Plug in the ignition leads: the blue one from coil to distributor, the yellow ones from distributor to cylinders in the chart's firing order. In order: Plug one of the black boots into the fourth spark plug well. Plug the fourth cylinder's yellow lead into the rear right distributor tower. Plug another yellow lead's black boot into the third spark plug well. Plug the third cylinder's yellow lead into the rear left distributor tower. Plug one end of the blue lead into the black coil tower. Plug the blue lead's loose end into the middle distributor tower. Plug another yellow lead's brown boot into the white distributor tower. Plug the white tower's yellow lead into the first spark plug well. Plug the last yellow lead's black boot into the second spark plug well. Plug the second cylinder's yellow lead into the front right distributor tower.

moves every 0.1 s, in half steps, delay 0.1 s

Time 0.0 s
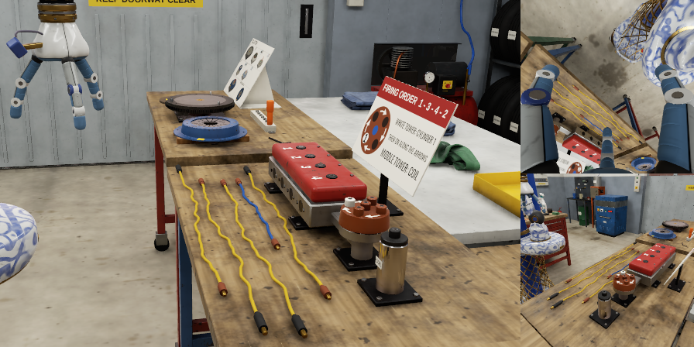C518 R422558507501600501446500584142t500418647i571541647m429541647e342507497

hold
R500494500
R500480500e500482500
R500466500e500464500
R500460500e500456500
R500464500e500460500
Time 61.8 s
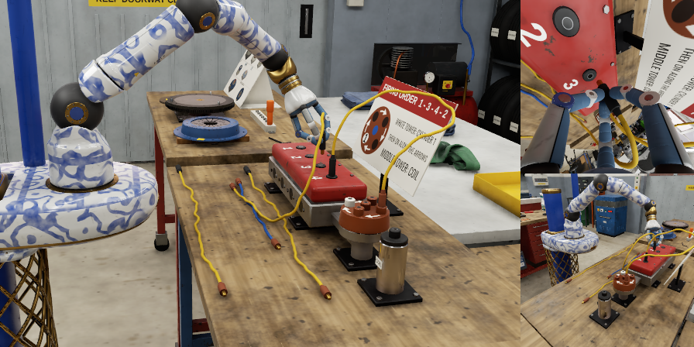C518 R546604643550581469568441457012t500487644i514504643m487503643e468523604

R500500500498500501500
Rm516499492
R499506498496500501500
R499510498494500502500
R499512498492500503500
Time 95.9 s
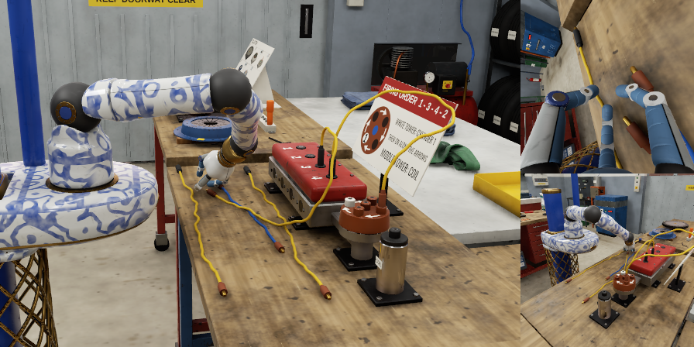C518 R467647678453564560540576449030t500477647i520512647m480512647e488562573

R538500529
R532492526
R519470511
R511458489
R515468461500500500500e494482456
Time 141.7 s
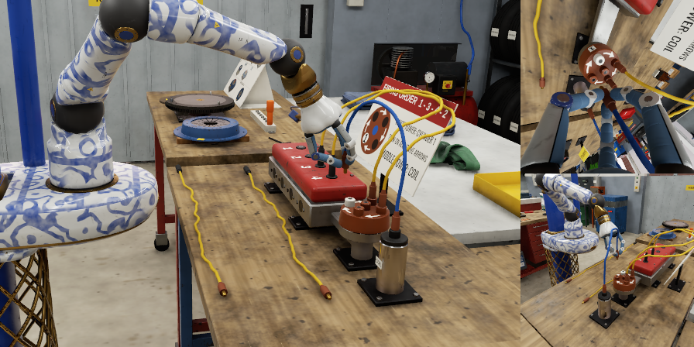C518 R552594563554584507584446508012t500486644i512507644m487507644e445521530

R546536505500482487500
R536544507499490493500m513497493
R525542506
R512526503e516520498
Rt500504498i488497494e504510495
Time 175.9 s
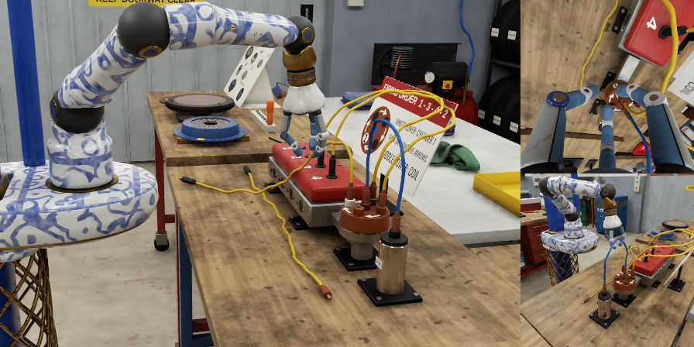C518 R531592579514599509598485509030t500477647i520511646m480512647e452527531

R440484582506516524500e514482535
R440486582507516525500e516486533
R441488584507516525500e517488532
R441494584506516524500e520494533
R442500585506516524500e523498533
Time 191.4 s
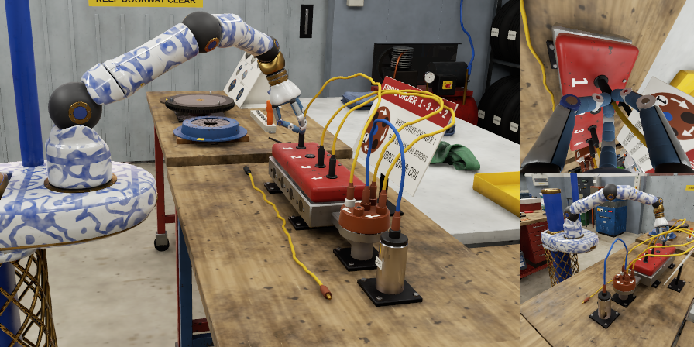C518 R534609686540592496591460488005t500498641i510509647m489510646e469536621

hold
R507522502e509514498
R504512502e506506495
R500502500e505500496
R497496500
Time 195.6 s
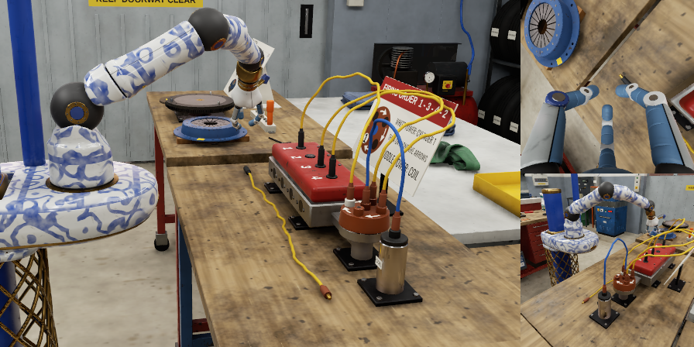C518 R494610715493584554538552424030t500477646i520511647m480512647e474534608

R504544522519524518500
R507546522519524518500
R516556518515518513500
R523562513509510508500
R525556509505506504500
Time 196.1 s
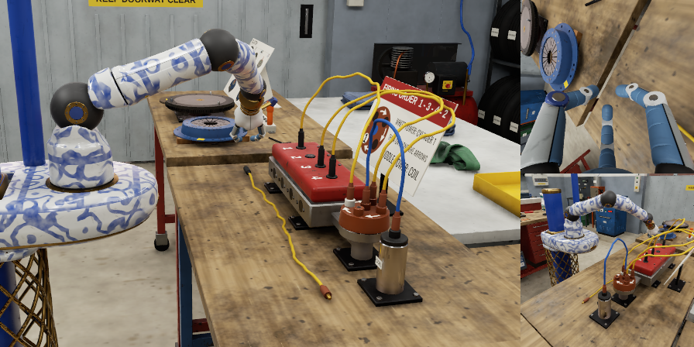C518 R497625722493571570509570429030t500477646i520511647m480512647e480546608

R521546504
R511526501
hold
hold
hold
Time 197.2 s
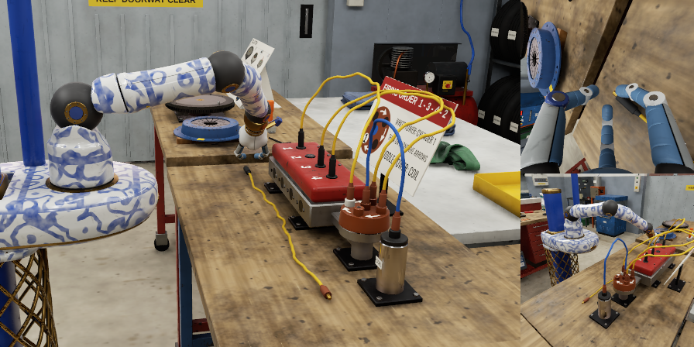C518 R499639721492569572508572431030t500477646i520511647m480512647e484557607

R489540486500498500500e507526489
R495536494500498500500
R499532498
R499526498
R499518498
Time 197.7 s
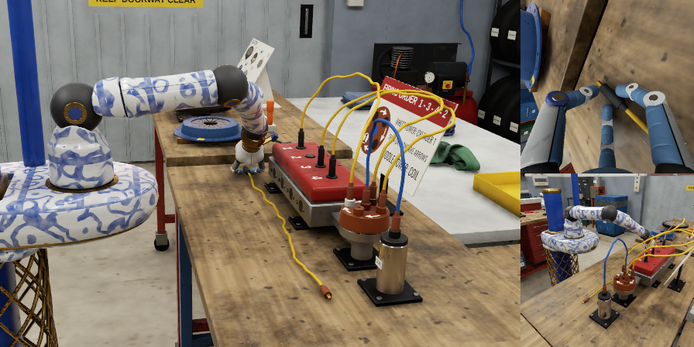C518 R497649718490569571509572431029t500477646i519510646m480510646e485565605

Rt500502500i498502501m502503501
Rt500502499i497503500m504503500
Rt500507498i492500498m509501498
Rt500511496i487498495m514498495
Rt500509497i489499496m511499496
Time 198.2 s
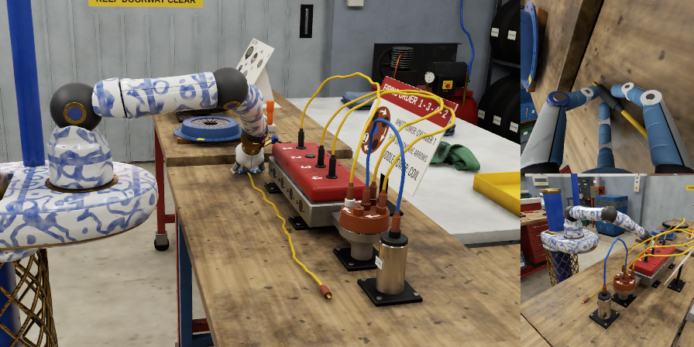C518 R497651717491569571509572431019t500480645i516504644m484504644e486566605

Rt500509496i488498495m513498495
Rt500508496
hold
hold
R500476500
R499446498497498500500
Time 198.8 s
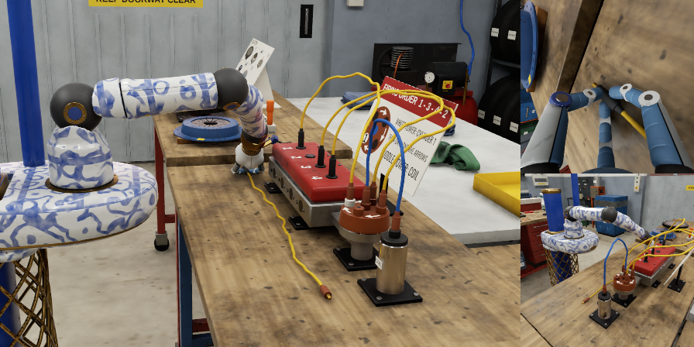C518 R497651717490569572509572431014t500484644i514504643m486503644e486566605

R495422491492494499500t500503499i487496494m513496493
R493410485484490495500i487496493m513495492
R490410477475484494500t500502499
R486414473471480492500t500502499e470426510
R488416471469480493500m514496493e469436512
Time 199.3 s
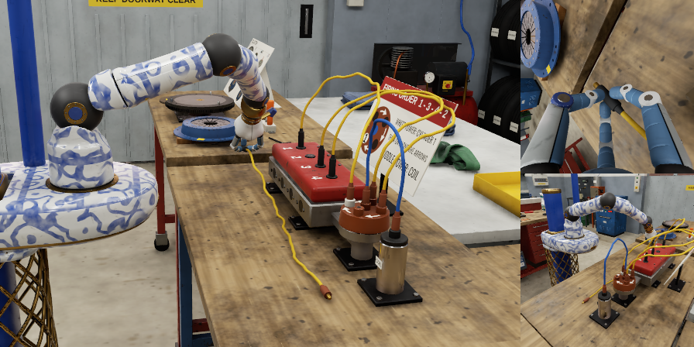C518 R495631714487577562517563425012t500487643i514504644m486504644e481547605

R487416470468480492500e466442518
R488416471468478492500
R494420469467478490500i487497493
R498424468469478489500i486497493
R503430468469480486500t500501500
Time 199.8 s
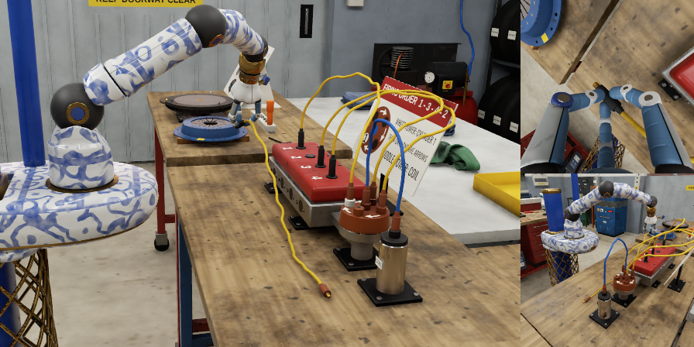C518 R492607704485594532539535415012t500487643i514505644m486504644e472532610

R509436465471480485500m515497492
R516440465471480482500
R523446464473480481500
R527452464474478480500e482490519
R533458462474478477500e485492514
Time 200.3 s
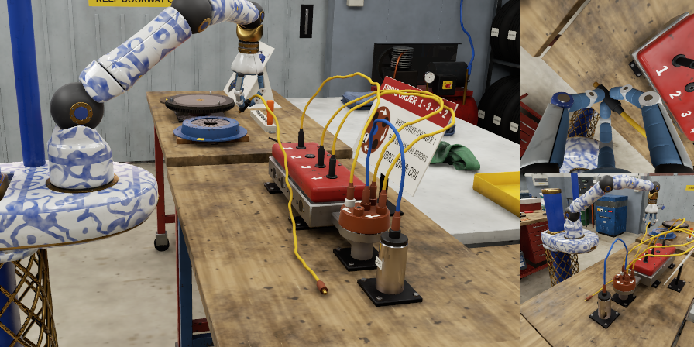C518 R495592695495600508557509418012t500487643i514505644m486504644e464525616

R538464461476480476500m516497492
R541466461478480474500
R542466460478480474500
R542468460478480474500
R543470461478480474500m516497491
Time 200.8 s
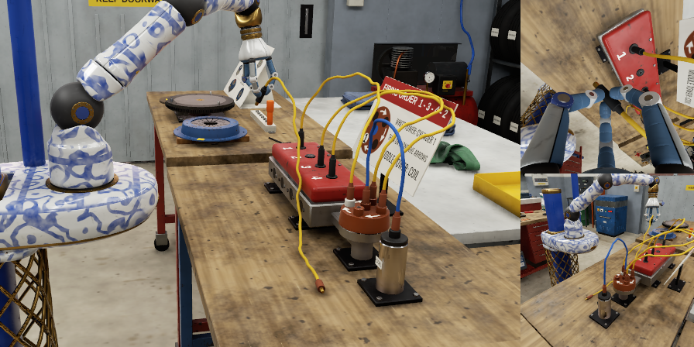C518 R507581682520597486571476434012t500487643i514505644m486505644e459521618

R545478460479480476500i486497493
R549490462479480476500t500500501
R557516466480480475500
R564544468482480476500
R565566473485482481500e522516493
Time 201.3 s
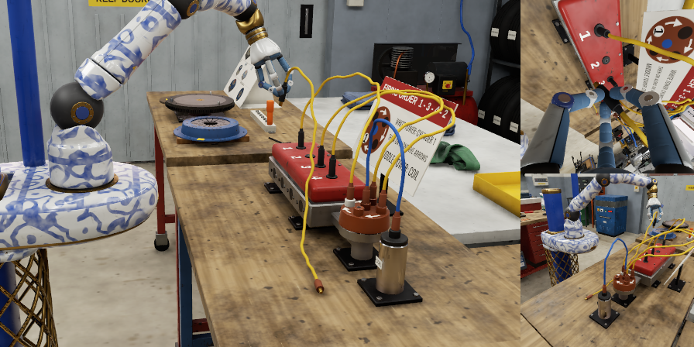C518 R520578672543587475573450453012t500487644i514505644m486504644e457517616

R563576479489486483500m517498491e529526498
R554576481493490488500
R543572484497492492500
R533562487499496496500i485497492
R524550489
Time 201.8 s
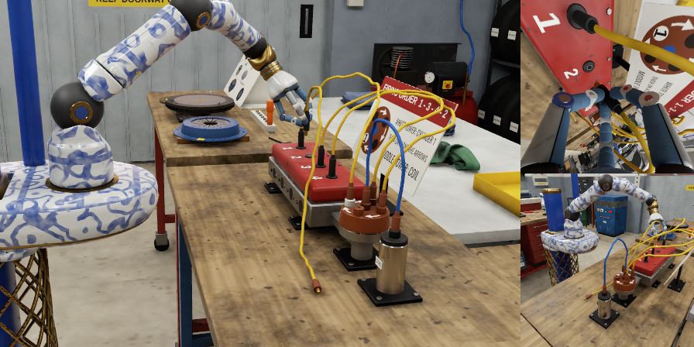C518 R537599665558577473570436467012t500487644i514505644m486505644e463523615

R512528496
hold
hold
hold
hold
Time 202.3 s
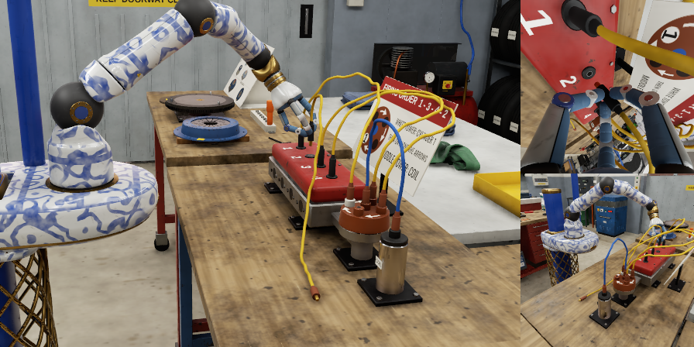C518 R539604664558577473569436467012t500487644i513505644m486505644e465526616

Ri485498493
R500504500m518498491
R500514500503500498500
R500520500505500496500
R500522500505500496500
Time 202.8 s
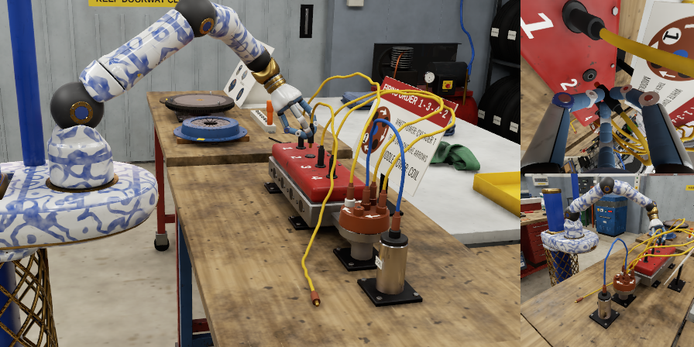C518 R540606665559576474569435466012t500487644i514505644m486505644e466527616

R500520500
R500518500i484498492m518499490
R500516500
R500512500
R500508500
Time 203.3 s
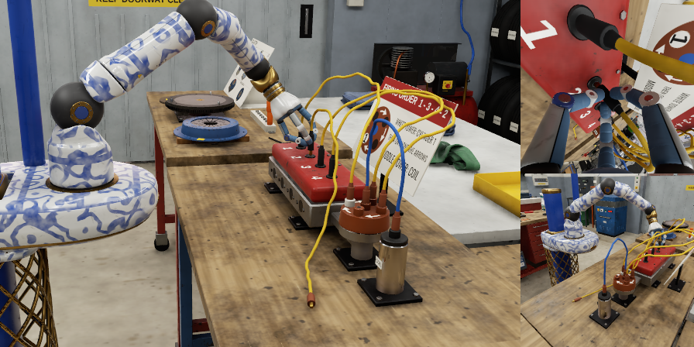C518 R540612665560576475568435465012t500487644i513505644m486505644e466528617

Rt500499500
Ri485497492m517498491
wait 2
R500502500t500502499i482496490m520496489
R499504498t500504498i480494489m522495487
R499506498
R500508500t500503499i480494488
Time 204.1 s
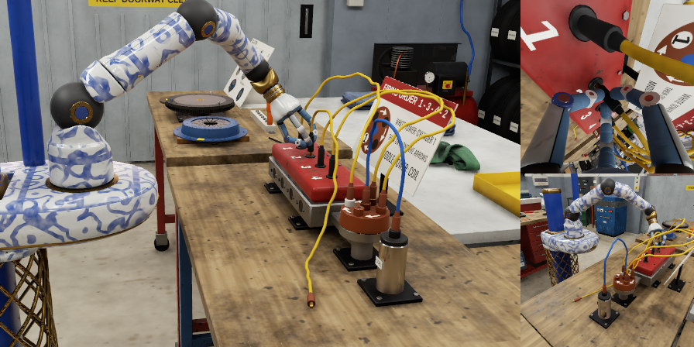C518 R540612665560576475568435465012t500487643i513506643m486505644e466528617

R502510503496500501500
R502510503492500503500t500502500
R502510499504500502500e507504489
R499512493516500498500i479494488m521495488
R502510493510500503500i479494489
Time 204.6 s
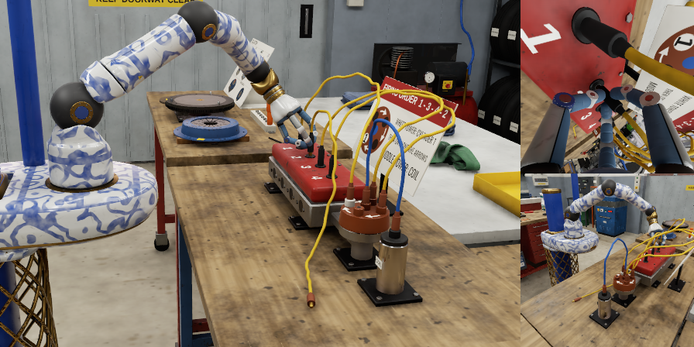C518 R540613665560576473568435467011t500488643i514506643m487506643e467530617

R506506501499500508500t500501499i479494488
R502506503494500502500m521494487
R497506502494500492500i478494488m521494488
hold
hold
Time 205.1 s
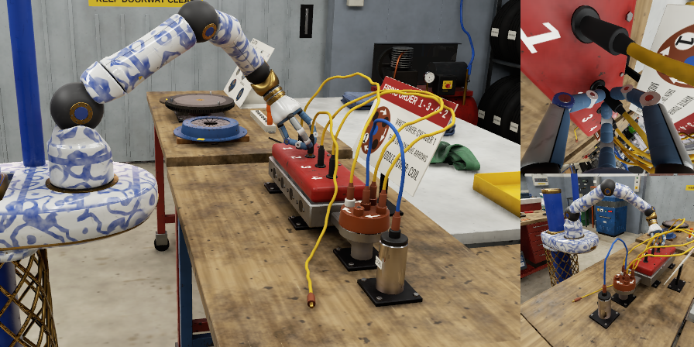C518 R540614665561576475567435465012t500488643i514506643m487506643e467530617

R500506500500500500500
Rt500501500i478495488
hold
Ri484494491m516495491
R500502500t500500499i494498498m506498498
R500500500501500502500t500499500i501500500m499500500
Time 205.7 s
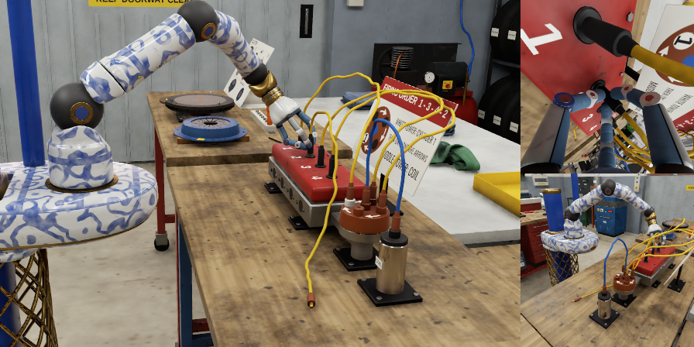C518 R539614665562575475567434466012t500488643i514506643m487506643e467529617

R502494499505500509500t500499500i501501500m499501500
R503486498506500518500t500498500
R508480497509500521500
R508480497510500523500
R508482497508500524500
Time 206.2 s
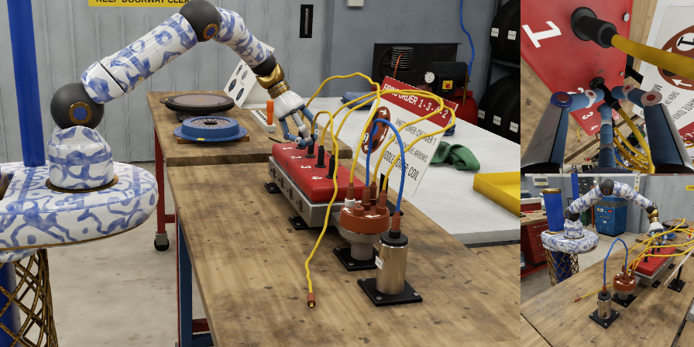C518 R540611664551584479575445462016t500486643i516506644m484507644e468529614

R508482497508500524500
R508482497508502524500m502500499
R506482495510502523500
R505484496510500523500t500497502i500501501m500501501
R505486496507500519500t500495502i502502502m497502502
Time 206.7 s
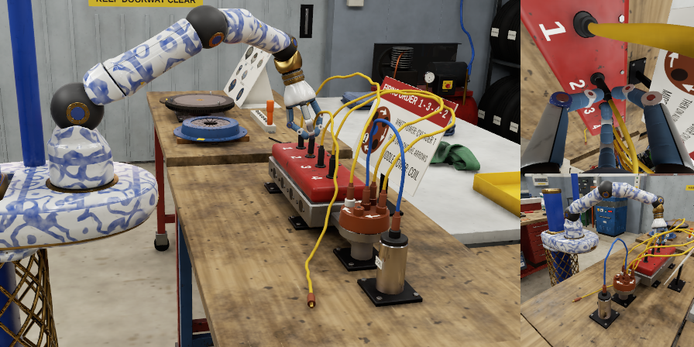C518 R541606664531594487584467458015t500486643i515507644m486507643e473532609

R504492499503500510500t500494502i503503502m496503502
Rt500496502m497502502
Rt500497501i502502501m498502501
Rt500501501i499500501m500500501
Rt500504501i497499501m503498501
Rt500504500i496498500
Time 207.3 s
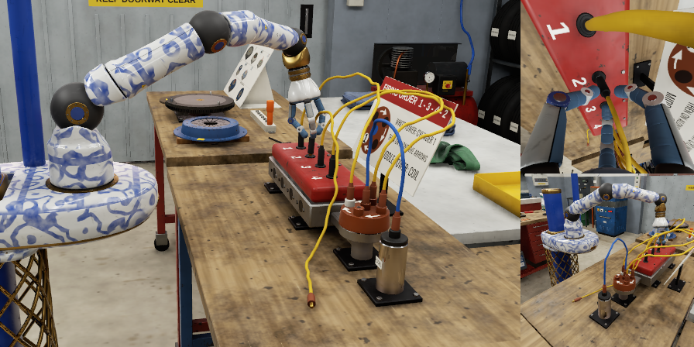C518 R542605664524596490587474457026t500479646i518510646m482510646e474535608

Rt500505500i495498500m505498500
Rt500505500i495498500m505497500
Rt500505500i496498500m505497500
Rt500505500i496497500m505497500
Rt500508497i491494495m510495495
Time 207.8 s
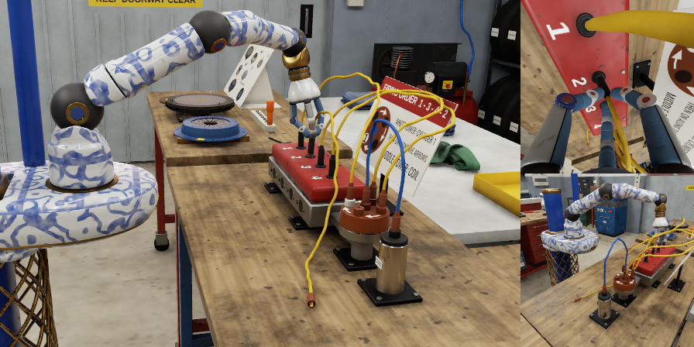C518 R542605664524596490587474457011t500487647i512507647m488507647e474535608

Rt500516491i480488487m520489486
Rt500515492i482489488m519489487
Rt500511494i486492491m515492491
R494506502t500510495i486492492m514492492
R490516503i487492493
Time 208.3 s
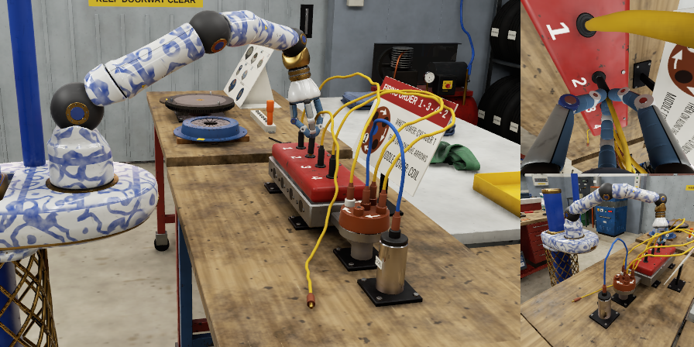C518 R541605664524596490587474457005t500490646i509505646m490505646e474535608

R492526503i486492492m514492491
R498536501t500511494i485491491m516491490
R502546499500500503500t500512493i483490490m517490489
R502552499t500514492i480488487m521487486e514522495
R497544502t500516491i477484483m525484482
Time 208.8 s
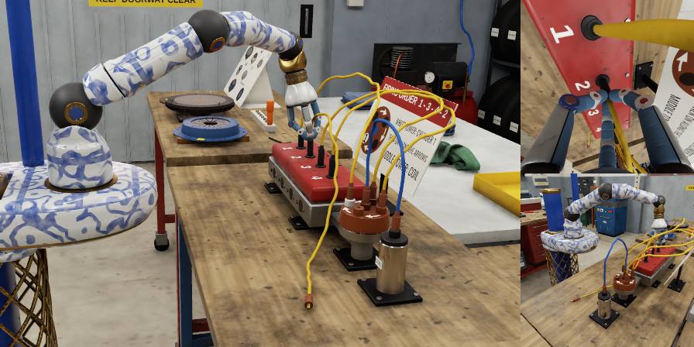C518 R540608664525596490586473457005t500493644i508507645m490507646e474535608

R496542501t500519488i472480477m530480476
R500542497t500521486i469478473m533478472
R504542492
R508540494i468477472
R510540497
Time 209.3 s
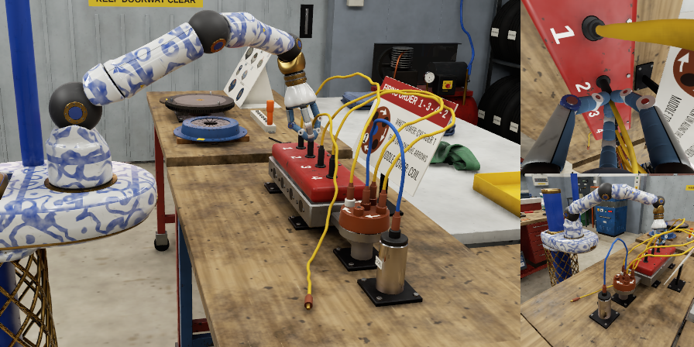C518 R540609664526596490586473457004t500496643i508509645m490510645e475535608

R508540501m534477471
R506540505
hold
hold
R504528502
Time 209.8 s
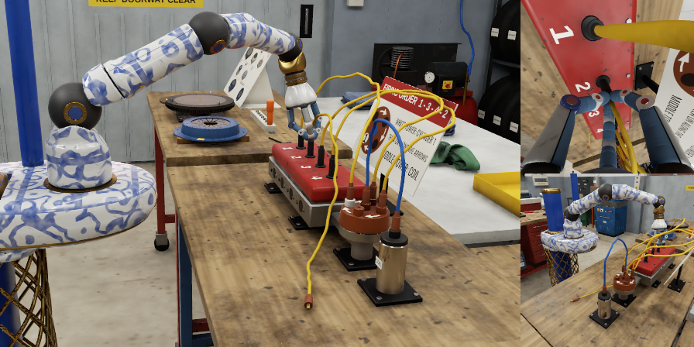C518 R540608664525596490586473457004t500496643i508508645m490510645e475536609

R503514500
R500504500
R497496500i469480472m533478472
R497496500t500519487i471481474m532479474
Rt500518488i472482476m530480476
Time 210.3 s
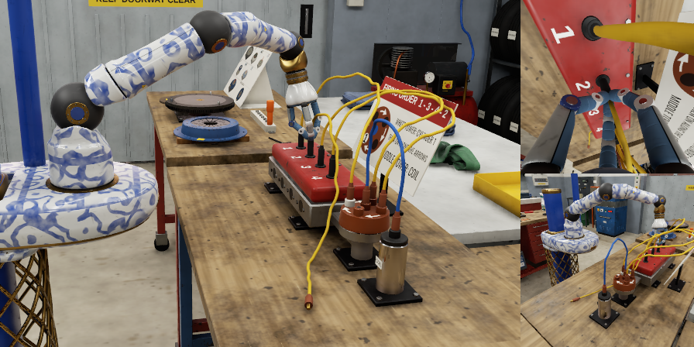C518 R540608664524597490587474457003t500495644i508506646m490509646e474535608

R497498500t500511492i480488484m522484483
Rt500495500i497498496m505495495
Rt500484503i510505501m492502500
Rt500483503i512508501m490504500
Ri512508502m489505502
Ri506504501m495503501
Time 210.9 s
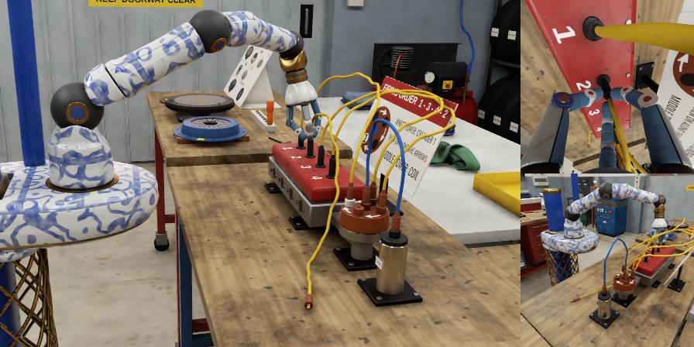C518 R539607664524597490587474457020t500481646i515508646m485509646e474534608

Rt500499500i501501500
hold
hold
R485482504
R469462512
R451444515
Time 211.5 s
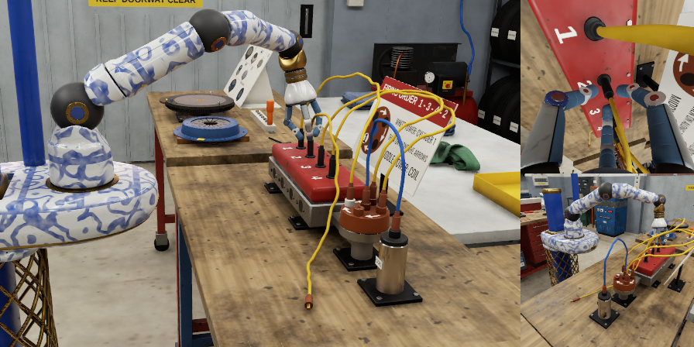C518 R538606665524597490587474457031t500476646i520512646m480512647e474533608

R443436508500496503500
R448444475495488509500e480458465
R457462437491480515500
R468478413489474519500
R472486405489472521500
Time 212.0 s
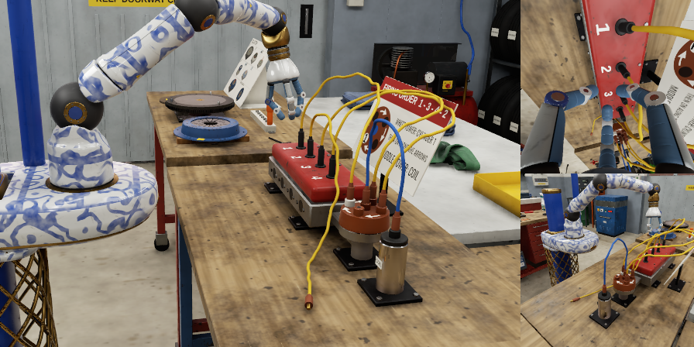C518 R525592661520597489591477466031t500476646i520512646m480512647e467521600

R475488403489472521500
R477488402489472521500e489482437
R477488402486472521500e489486440
R477490402486472521500e486484445
R477492402489472521500e484486449
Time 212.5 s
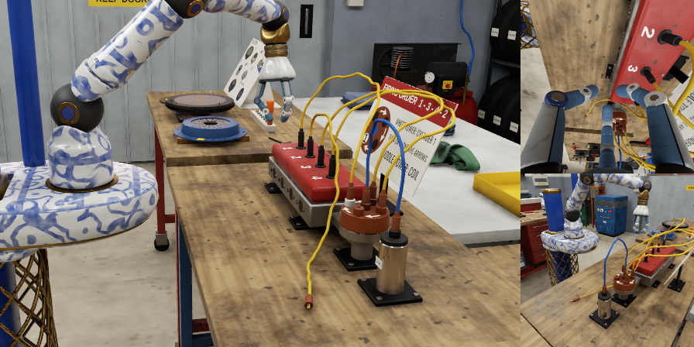C518 R517588634506598482600492494031t500476646i520512646m480512647e463513583

R478494403489472521500e483488452
R482498405486472521500e487494457
R486502407486472521500
R492508411489472521500
R494512411489472521500
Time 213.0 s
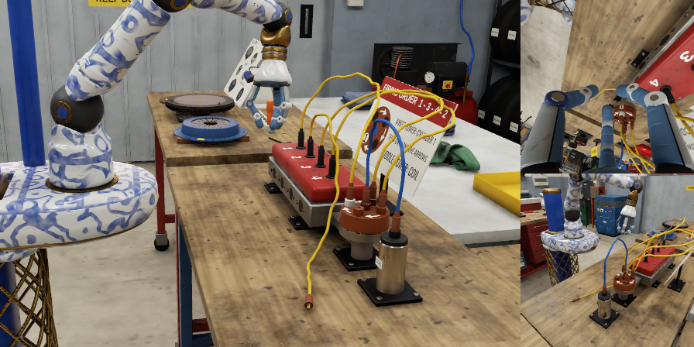C518 R511587610496596473598510518031t500476646i520512646m480512647e458510570

R498518413487472520500
R501522416487472520500e506514468
R505526418487472520500e511520469
R509530420486472518500e514520472
R513536422486472518500
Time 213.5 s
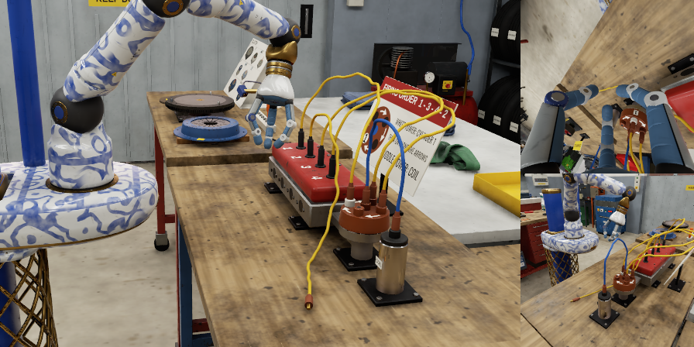C518 R510591586487591461586531542031t500476646i520512646m480512647e458512561

R515540425487472520500
R518542425489472519500
R519546427489472519500
R519548427488470517500e522536476
R522546427488470517500
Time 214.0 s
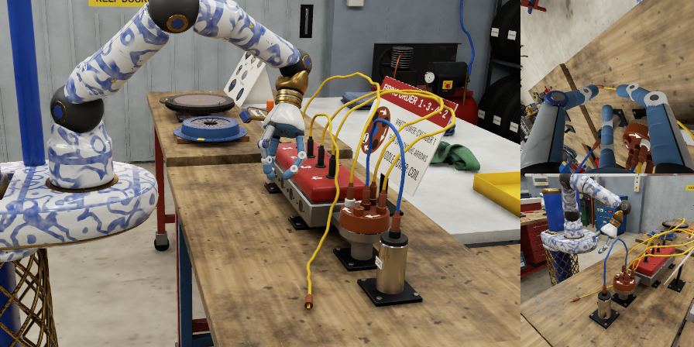C518 R514603562483582446562552559031t500476646i520512646m480512647e463519555

R521546426489472519500
R519548427488472517500
R521548428488470517500
R522546427488470517500e514536479
R521546426488472517500e513538477
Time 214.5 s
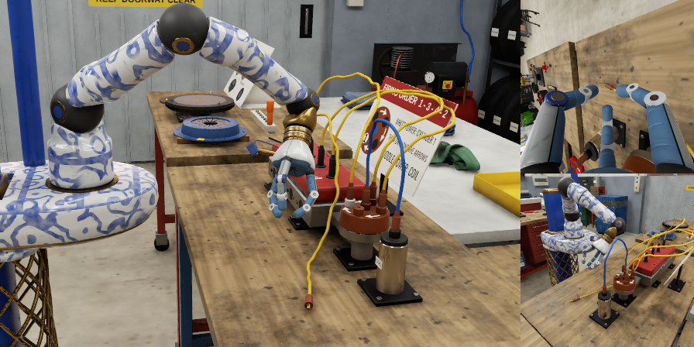C518 R520616540485573433533567566031t500476646i520512646m480512647e468529549

R521550428489472516500e513536480
R516558445493476513500e516538485
R511566461495482509500e519544488
R507562479
R504552495
